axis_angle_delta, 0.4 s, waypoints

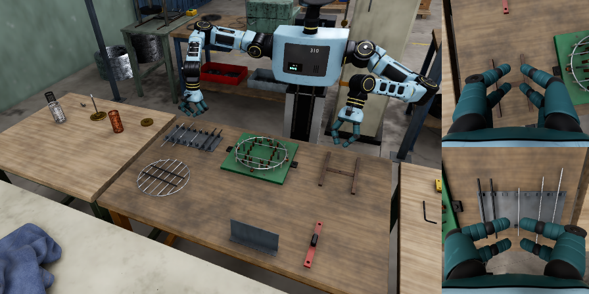R 445 -427 131, 17 -1 -98, -4 -100 0, 12, tips 19 -15 108, 19 13 107, -19 15 107, -19 -14 107. L 491 213 165, 51 -12 -85, -22 -98 0, 14, tips 19 15 131, 19 -15 131, -19 -15 131, -19 15 131. Base. Camera 1482 167 871, -72 -32 -61, -37 93 -6

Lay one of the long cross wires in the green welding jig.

right position: -0.8 -1.0 -8.4; rotation: 0.01 1.00 0.00 9.8; gripper: 1.4; thumb: 0.0 -0.1 0.2; index: 0.0 0.2 0.2; middle: 0.0 0.0 0.2; ring: 0.0 -0.1 0.2
left position: 0.0 0.0 0.0; gripper: 1.4; thumb: 0.0 0.0 0.0; index: 0.0 0.0 0.0; middle: 0.0 0.0 0.0; ring: 0.0 -0.1 0.0
base: 0.0 0.0 0.0
